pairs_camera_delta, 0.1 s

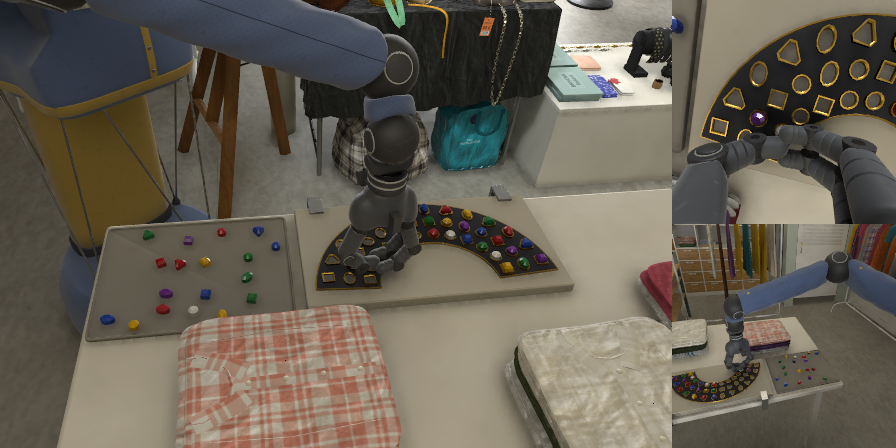R 69 73 993, -4 75 66, 93 -21 29, 0, tips 0 -7 155, 15 4 156, -15 3 158. Base. Camera 725, 3 -75 -66

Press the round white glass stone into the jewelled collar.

position x=+0 y=-7 z=-7 rotation rx=-0.3 ry=+0.1 rz=-0.1 thumb thumb_x=+0 thumb_y=+6 thumb_z=-1 index index_x=+0 index_y=-5 index_z=+0 middle middle_x=+0 middle_y=-4 middle_z=-1 | base forward=+0 left=+0 turn_left=+0.0
